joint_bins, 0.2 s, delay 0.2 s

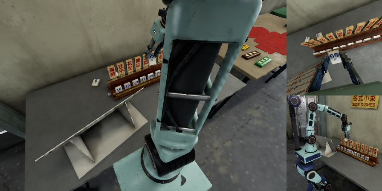R joints 7 5 -31 111 27 53 -52, 450 -205 1085, 38 11 -92, 2 -99 -11, 41. Torso joints 332. Base. Camera -15 99 1460, 53 -29 -80, -48 -88 0

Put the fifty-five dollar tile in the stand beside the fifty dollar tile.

151 152 122 118 173 135 76 55 128 128 128 128
